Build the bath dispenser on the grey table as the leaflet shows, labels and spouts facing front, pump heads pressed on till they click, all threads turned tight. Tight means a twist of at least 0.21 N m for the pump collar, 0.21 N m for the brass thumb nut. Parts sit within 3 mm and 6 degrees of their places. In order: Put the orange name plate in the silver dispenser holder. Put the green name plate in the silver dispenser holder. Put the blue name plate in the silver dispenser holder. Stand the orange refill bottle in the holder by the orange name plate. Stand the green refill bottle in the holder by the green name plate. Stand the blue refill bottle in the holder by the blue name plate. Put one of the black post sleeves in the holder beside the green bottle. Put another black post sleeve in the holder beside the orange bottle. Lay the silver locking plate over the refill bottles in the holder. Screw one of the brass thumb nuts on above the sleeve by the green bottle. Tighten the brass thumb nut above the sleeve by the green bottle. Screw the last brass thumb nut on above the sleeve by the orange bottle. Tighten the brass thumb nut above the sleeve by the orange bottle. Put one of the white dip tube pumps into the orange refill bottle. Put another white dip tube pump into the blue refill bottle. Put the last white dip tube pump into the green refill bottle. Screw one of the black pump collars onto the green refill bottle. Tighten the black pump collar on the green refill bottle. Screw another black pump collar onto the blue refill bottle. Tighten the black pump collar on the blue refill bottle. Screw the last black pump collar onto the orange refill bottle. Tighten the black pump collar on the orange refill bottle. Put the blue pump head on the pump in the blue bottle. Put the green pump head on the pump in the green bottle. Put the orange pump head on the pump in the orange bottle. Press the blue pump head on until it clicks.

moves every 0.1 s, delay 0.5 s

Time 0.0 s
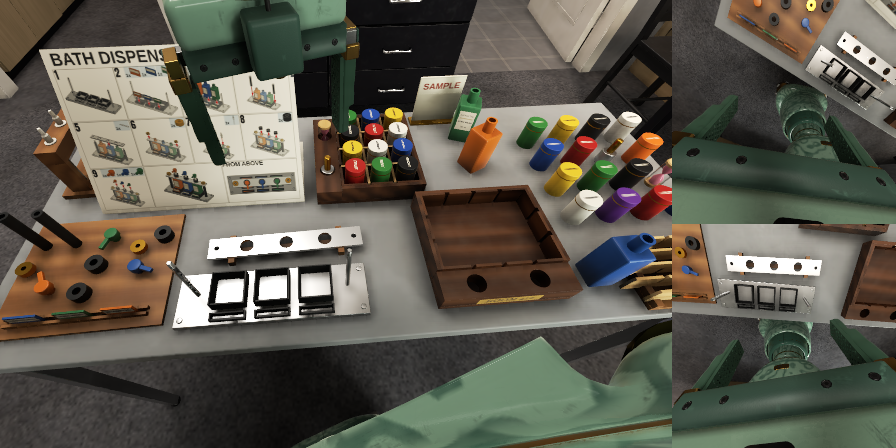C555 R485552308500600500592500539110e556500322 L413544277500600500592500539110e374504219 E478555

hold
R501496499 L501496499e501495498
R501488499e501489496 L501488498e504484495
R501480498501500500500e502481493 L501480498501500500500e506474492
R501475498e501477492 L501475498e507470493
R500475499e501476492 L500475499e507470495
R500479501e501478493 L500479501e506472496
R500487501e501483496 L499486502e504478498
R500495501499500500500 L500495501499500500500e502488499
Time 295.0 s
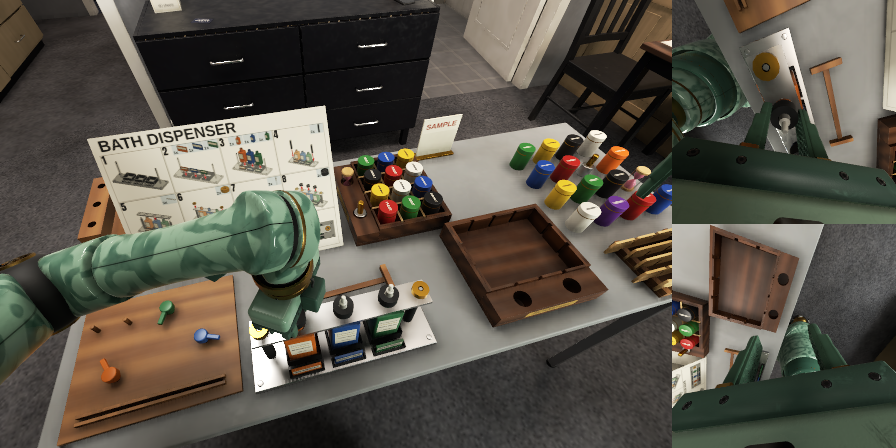C551 R603574317499600501572501430059e634529251 L482616297499600501531500595031e414582289 E500551

L500500500499464500500
L499500500500450500500e495489505
L499500500500445500500
L500500499500445500500
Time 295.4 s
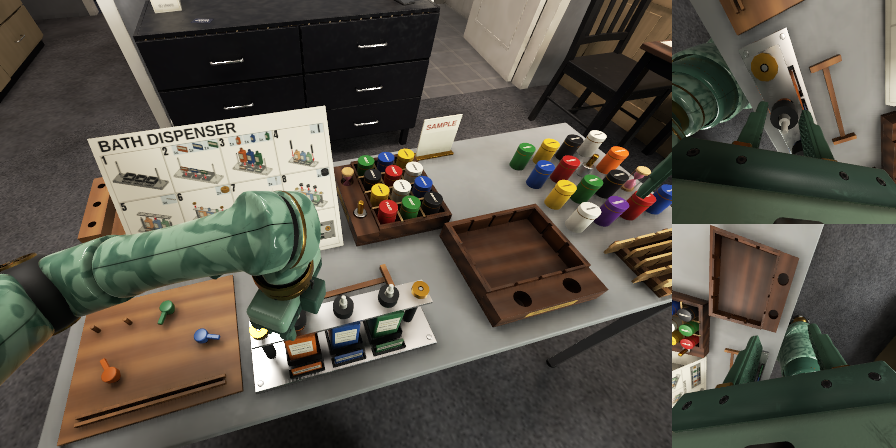C551 R603574317499600501572501430059e634529251 L482616297499600501533500594040e414582289 E500551

L500499500500445500500e497486507
L500499500500445500500
L500499499500445500500
L500499499499445500500e499487506
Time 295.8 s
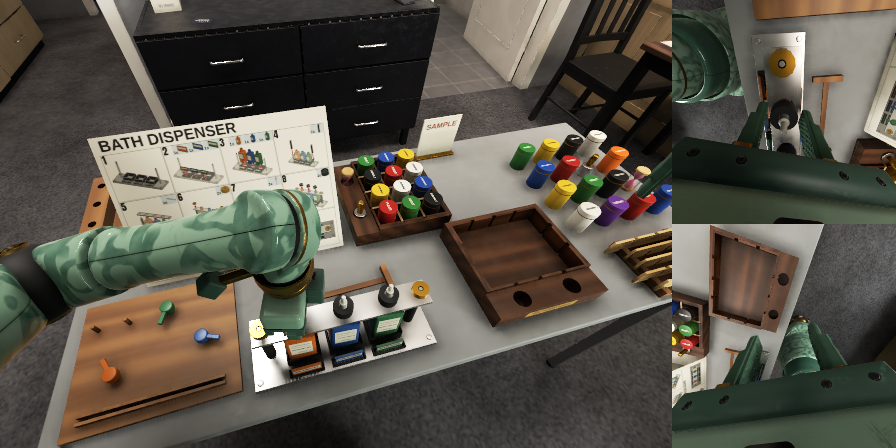C551 R603574317499600501572501430059e634529251 L482616297499600500490500600040e413579291 E500551

L500500500499445501500
L500500500500445501500
L500499499500445500500e499488504
L500499499500445500500
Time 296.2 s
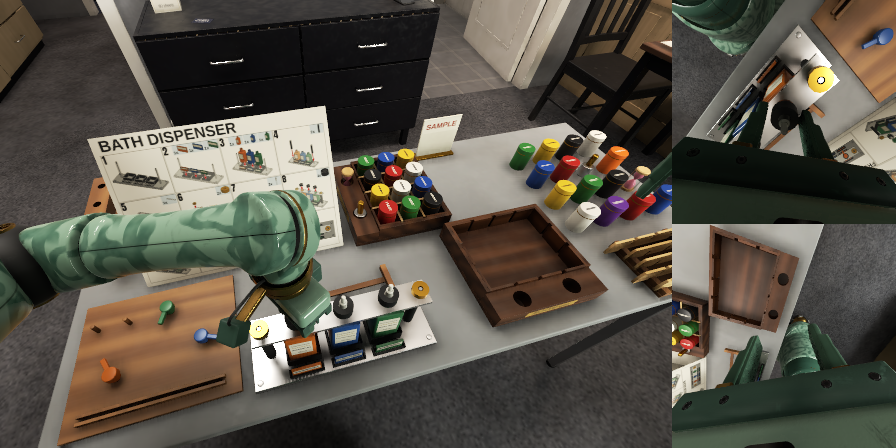C551 R603574317499600501572501430059e634529251 L482616297499600500422499562040e411573294 E500551

L500500499499445500500
L500500500499445500500e500489504
L500500500500445501500
L500499500500445501500
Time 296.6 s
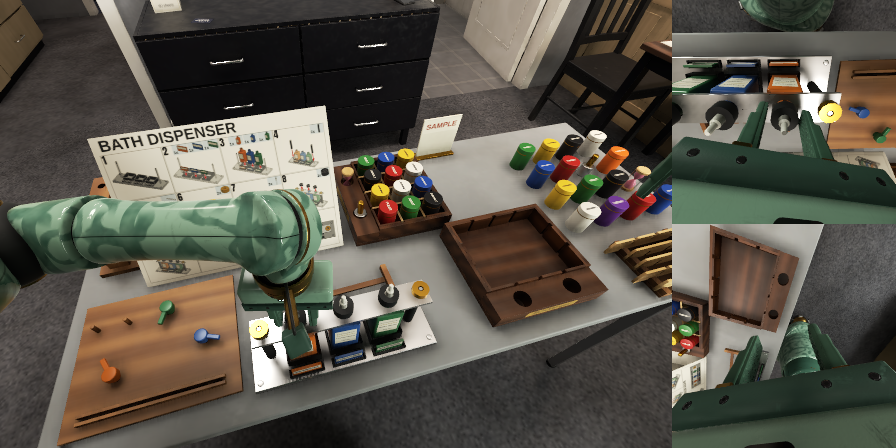C551 R603574317499600501572501430059e634529251 L482616297499600500401499487040e411567296 E500551

L500499499500444500500e500490503
L499499499499444500500
L499500499499445500500
L500500499499445500500
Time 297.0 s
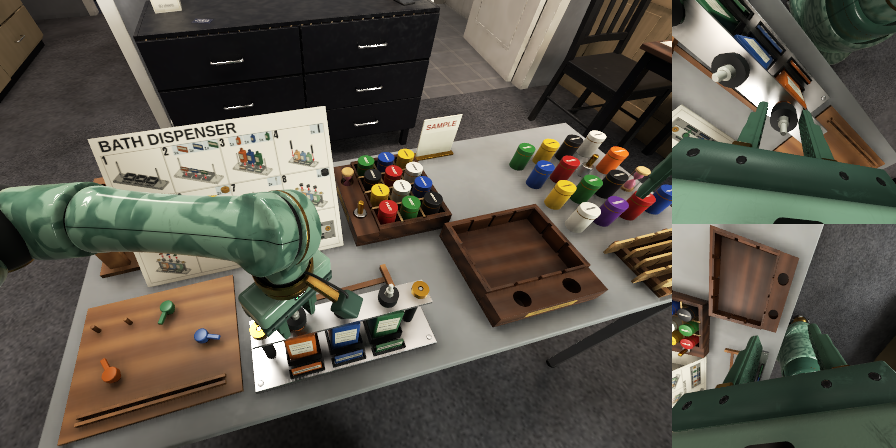C551 R603574317499600501572501430059e634529251 L482616297499600500441499419040e410562298 E500551

L501499499500445500500e502490503
L500499500500445501500
L499500500499445501500
L500499500500445500500e501490502
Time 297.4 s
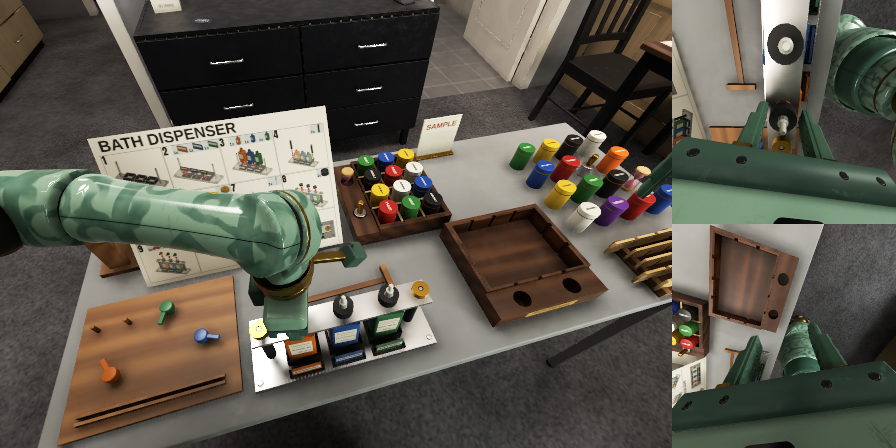C551 R603574317499600501572501430059e634529251 L482616297499600500518500402040e411557300 E500551

L500500499500445500500
L500500499500459500500
L500500500500480500500
L500499500
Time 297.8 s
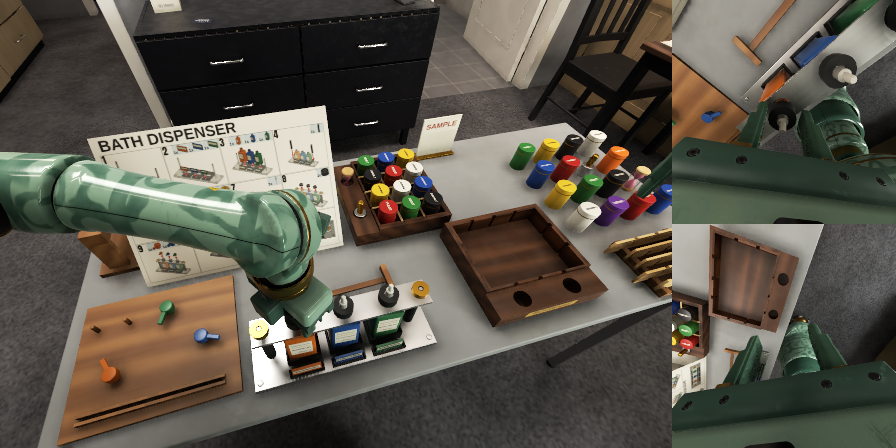C551 R603574317499600501572501430059e634529251 L482616297499600500583501444040e411552301 E500551

hold
L499499499500501500480
hold
hold
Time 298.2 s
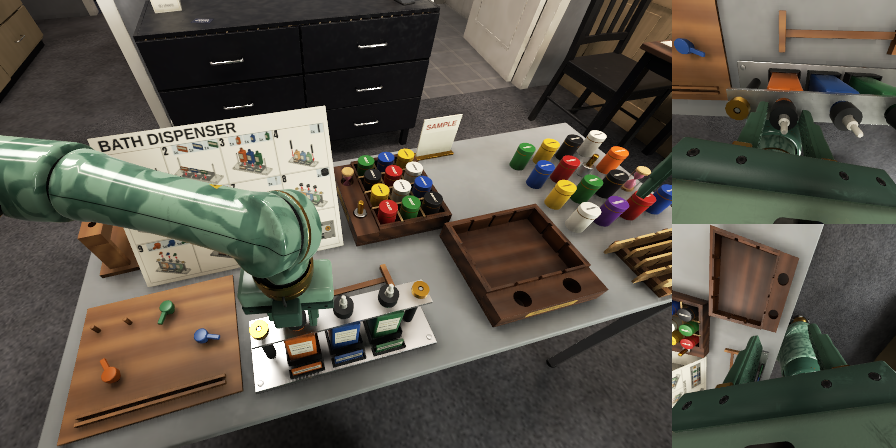C551 R603574317499600501572501430059e634529251 L482616297499600500599501514040e412548302 E500551

L500500500
hold
L500500500500514500500
L500500500500535500500
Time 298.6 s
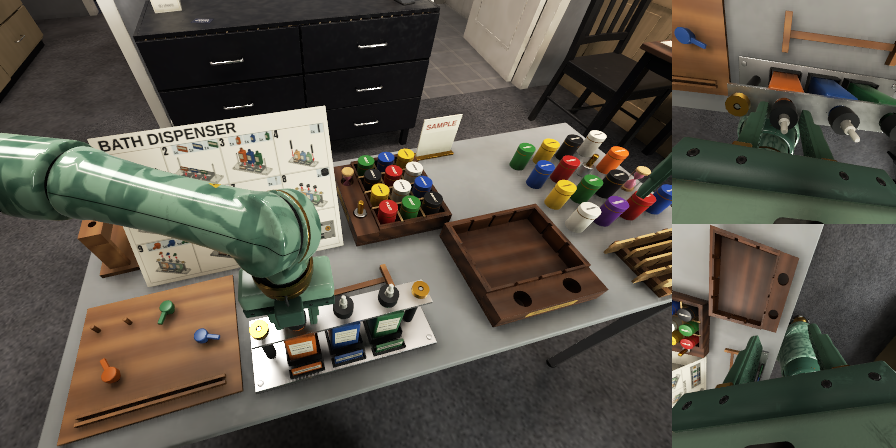C551 R603574317499600501572501430059e634529251 L482616297499600500598501519031e412548302 E500551

L500500500500550500500e498512497
L500500500500555500500
L500500499500555499500
L500500499500555499500
L501500500500556499500e498514497
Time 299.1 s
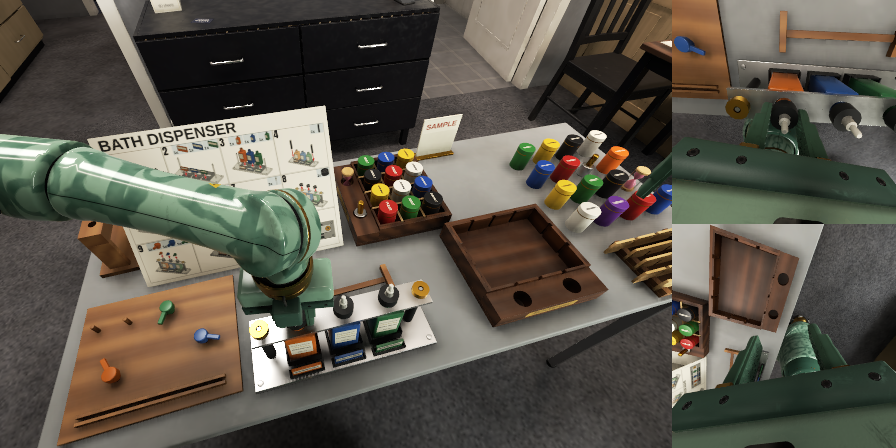C551 R603574317499600501572501430059e634529251 L482616297499600500600501504031e412548302 E500551

L501500500500556499500
L501500499501555499500
L501500499501555499500
L501500500500556499500e499514495
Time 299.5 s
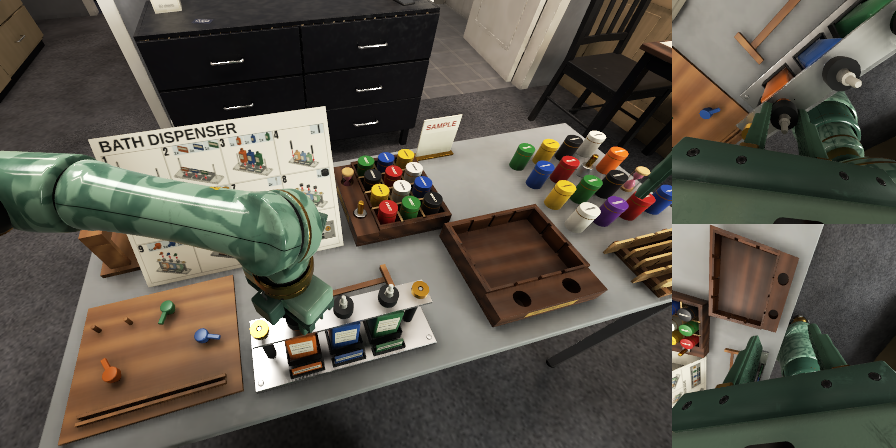C551 R603574317499600501572501430059e634529251 L482617298499600500574501432031e411553301 E500551

L500500500500556499500
L500500499500555499500
L500500499500555499500e499514495
L500500499500555499500
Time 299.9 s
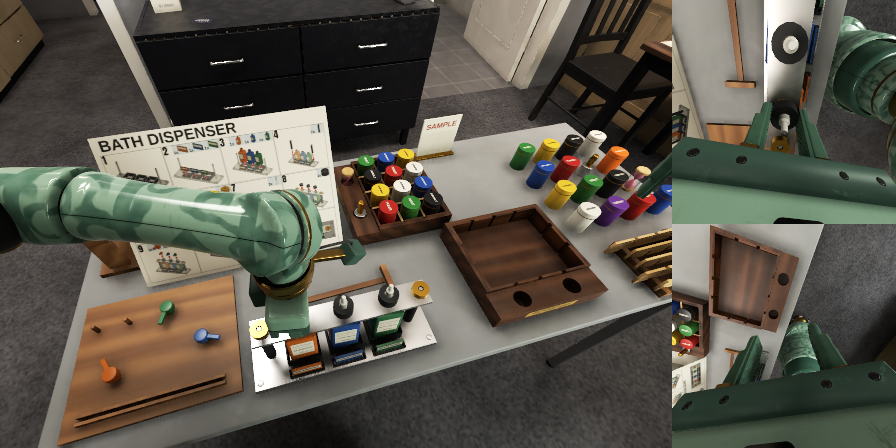C551 R603574317499600501572501430059e634529251 L482616297498600500502500400031e411557300 E500551

L500500499500555499500
L500500499500555499500e501514495
L500500499500556500500
L500500499500556500500
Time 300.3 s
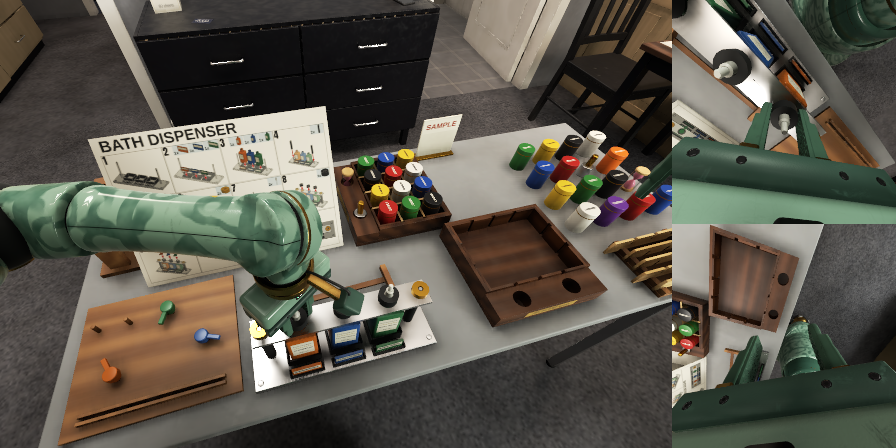C551 R603574317499600501572501430059e634529251 L482617298498600500429499429031e411563298 E500551

L500500499500556499500e502515493
L500500499500555499500
L500500499500555499500e503515492
L500500499499555500500
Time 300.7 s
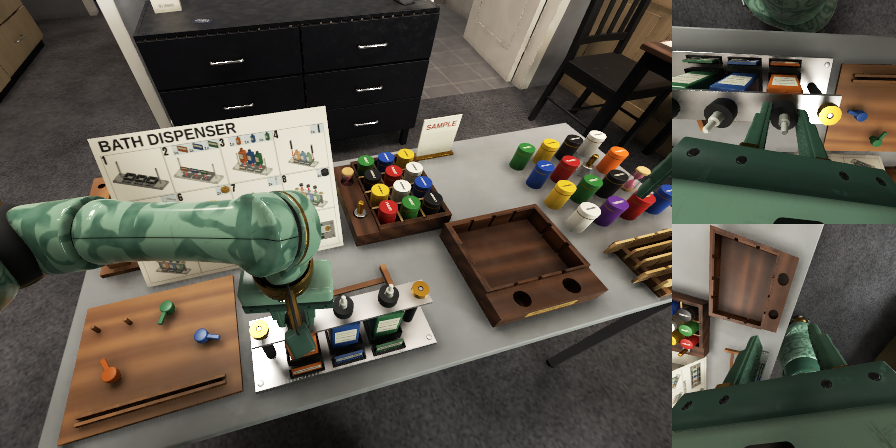C551 R603574317499600501572501430059e634528251 L482617297499600500400499502031e411568296 E500551

L500499499499555500500e503515492
L500499499499555499500
L500500499500556499500
L500499499500542499500
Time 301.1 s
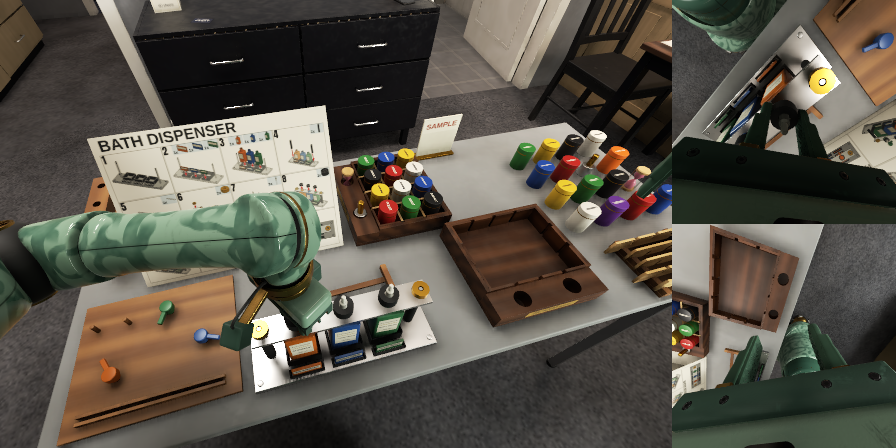C551 R603574317499600501572501430059e634529251 L482617297499600501432498574031e412573294 E500551

L500499500500520500500
hold
L500499499499500500500
hold
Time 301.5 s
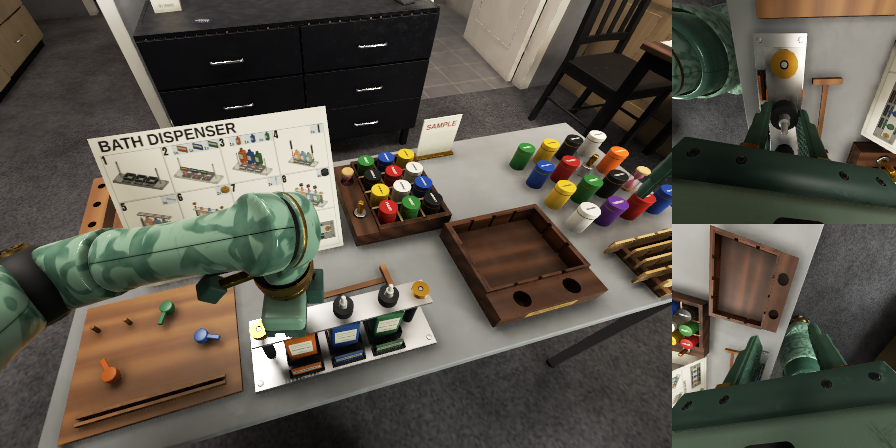C551 R603574317499600501572501430059e634529251 L482617297499600500506500600031e413580291 E500551

hold
hold
hold
hold
hold
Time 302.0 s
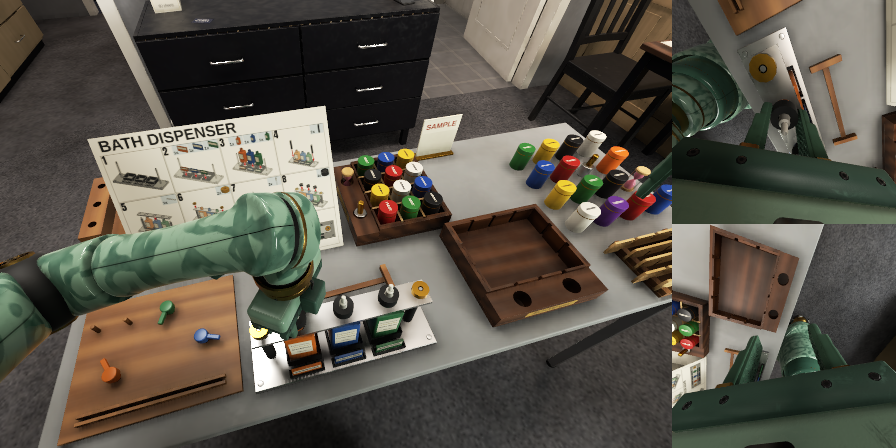C551 R603574317499600501572501430059e634529251 L482617297499600500533500594031e414582289 E500551

L500499499500500500510
L500499499500500500509
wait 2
L500500499499495500500
L500500499499477500500e498497501
L499499500500459500500
L500499500500449500500
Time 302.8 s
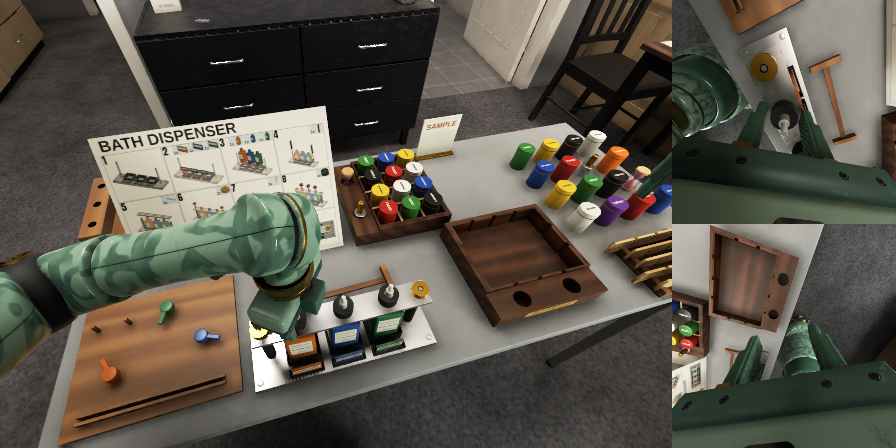C551 R603574317499600501572501430059e634529251 L482617297499600501533500594040e414582290 E500551

L500499500500448500500e497488507
L500500499500448500500
L500500499500448500500
L500499500500448501500e498487506
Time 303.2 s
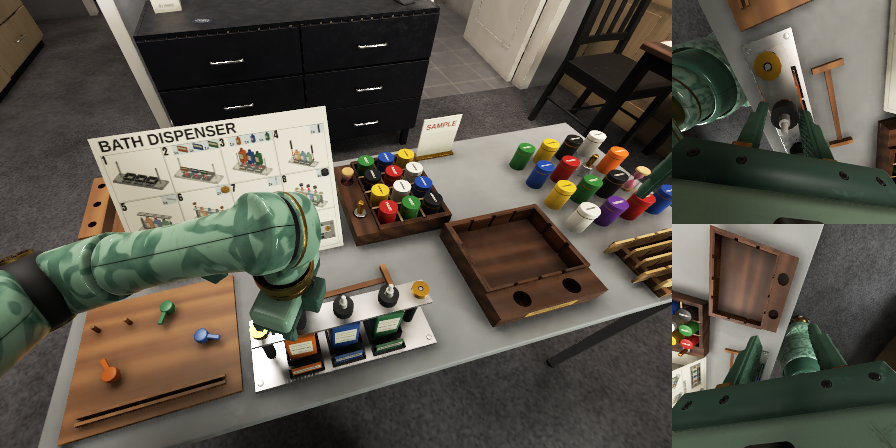C551 R603574317499600501572501430059e634529251 L482617297499600500520500598040e414581290 E500551

L500499500499448501500
L500500499500448500500
L499500500500448500500
L500499500500448500500e499489505
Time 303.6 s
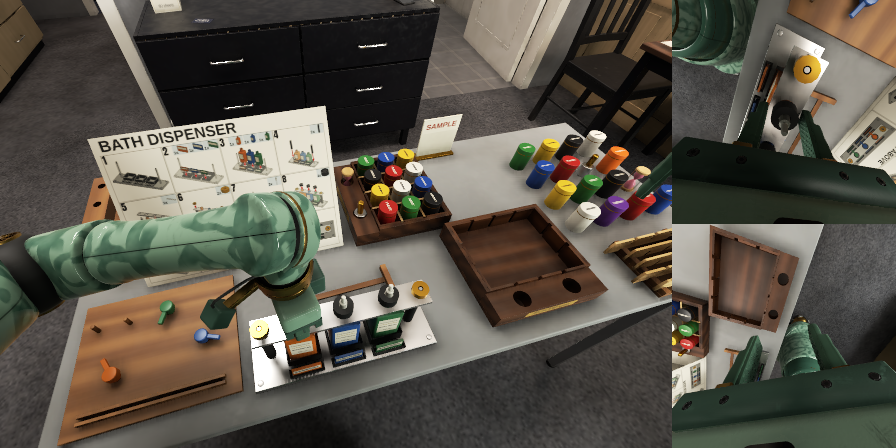C551 R603574317499600501572501430059e634529251 L482617297499600500448499585040e412576292 E500551

L500499500499448500500
L500499499499448500500
L500499499500448501500e500488505
L500500499500448501500
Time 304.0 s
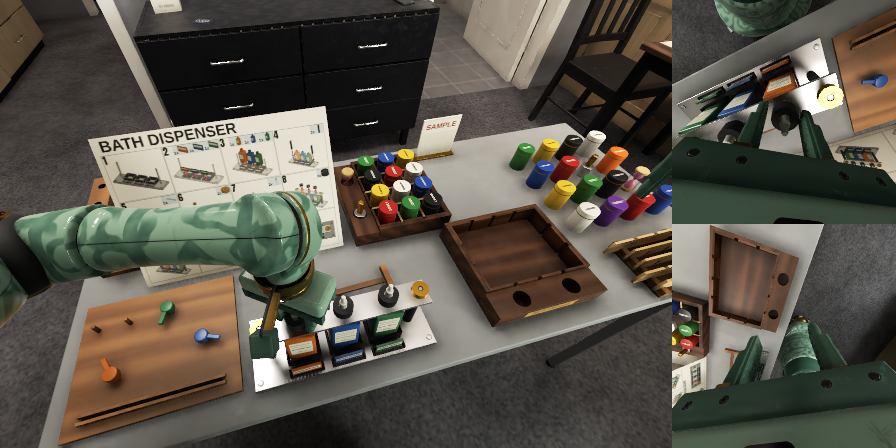C551 R603574317499600501572501430059e634529251 L482617297499600500404499526040e411570295 E500551

L500500499500448501500
L500499500500447500500e500490503
L500499499499448500500
L500500499499448500500
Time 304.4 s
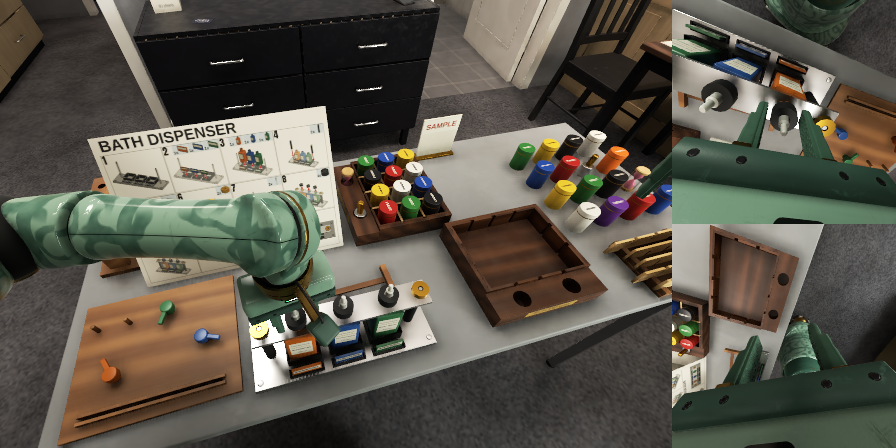C551 R603574317499600501572501430059e634529251 L482617297499600500412499452040e410565297 E500551

L500500500500448500500
L500499500500448500500e501491503
L500499499500453500500
L500500499499471500500
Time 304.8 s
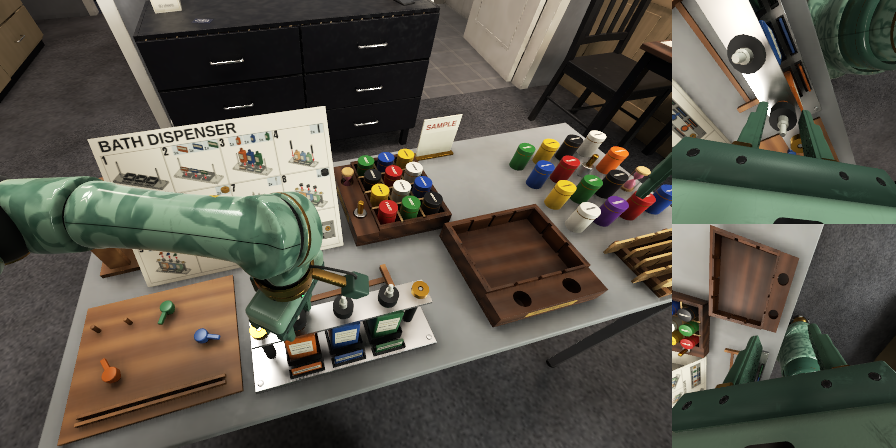C551 R603574317499600501572501430059e634529251 L482617297499600500470500405040e411560299 E500551

hold
L499500500500498500500
hold
hold
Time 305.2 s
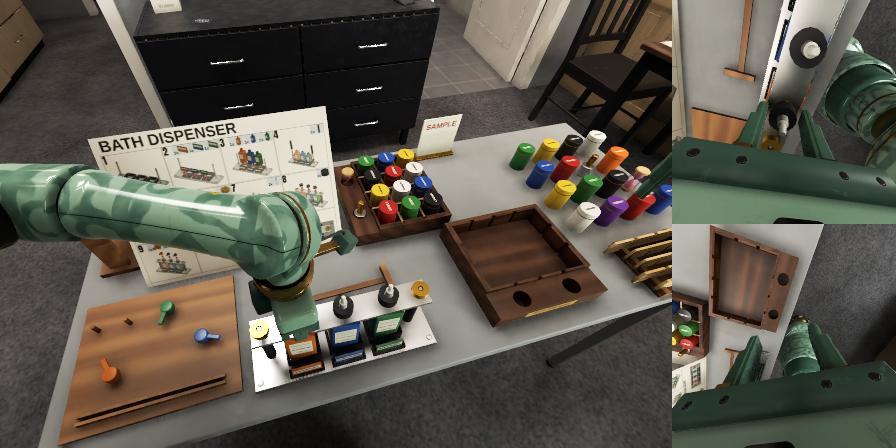C551 R603574317499600501572501430059e634529251 L482617297499600500543501410040e411556300 E500551

hold
hold
hold
L500500500
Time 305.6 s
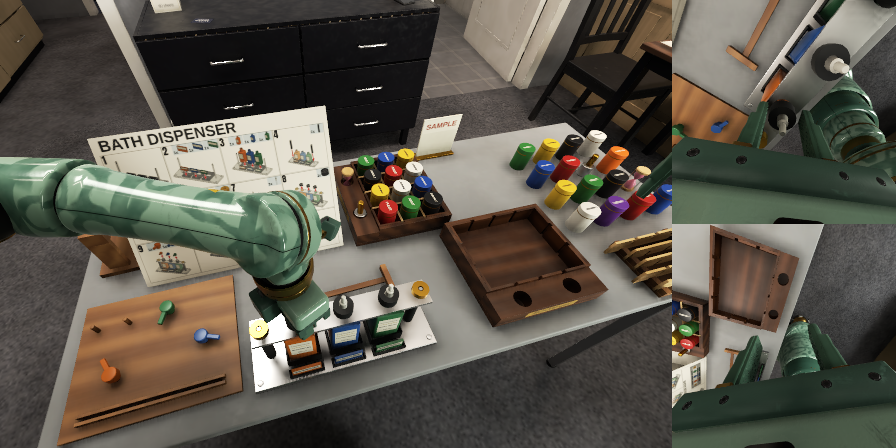C551 R603574317499600501572501430059e634529251 L482617297499600500565500424040e411554300 E500551

hold
hold
L500499500500500500480
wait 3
L500500499500501500500
L500500499500514500500
L500500499500536500500
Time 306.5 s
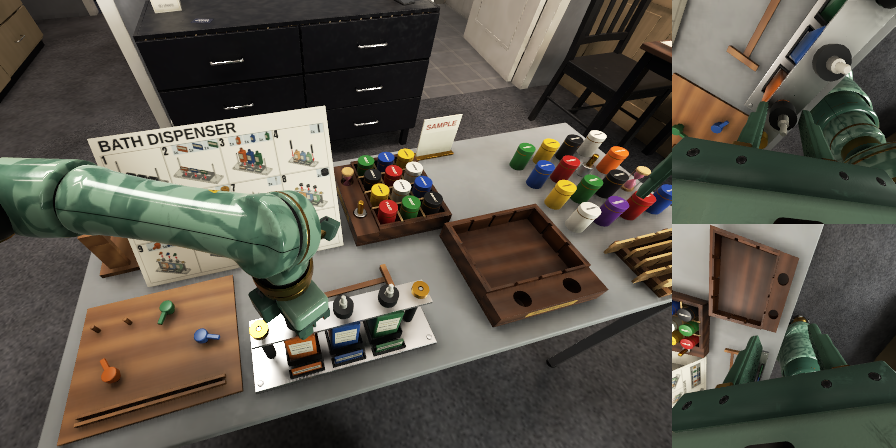C551 R603574317499600501572501430059e634529251 L482617297499600500565501424032e411554300 E500551

L500500500500551500500e500512497
L500500500500555500500
L500500500500555499500
L501500499500555499500
L501499499501555499500e499514495
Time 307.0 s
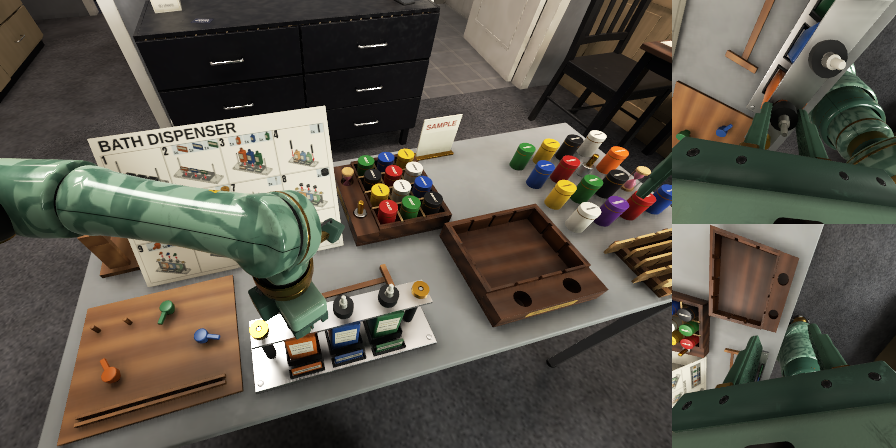C551 R603574317499600501572501430059e634529251 L482617297499600500554501416031e411555300 E500551

L501499499501555499500
L500500500500555499500
L500500500500556499500
L500500500500556499500e499515494
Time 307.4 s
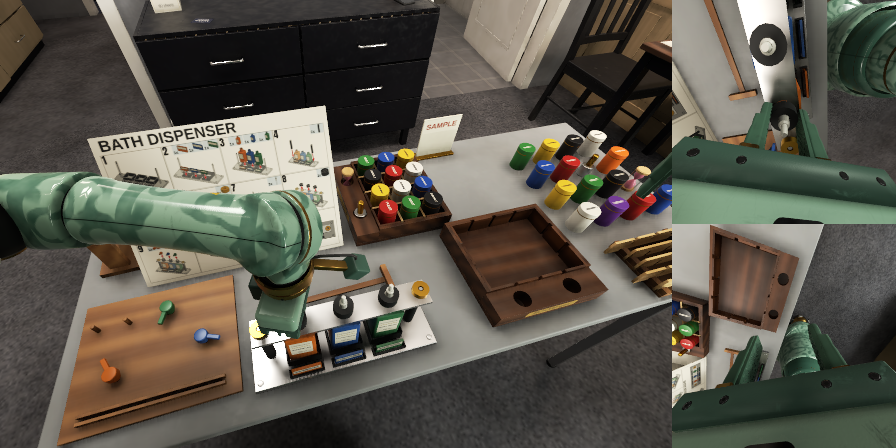C551 R603574317499600501572501430059e634529251 L482617297498600499477499403031e411559299 E500551

L500499500500555499500
L501499499500555498500
L501500499500555498500e500515493
L501500499501556499500
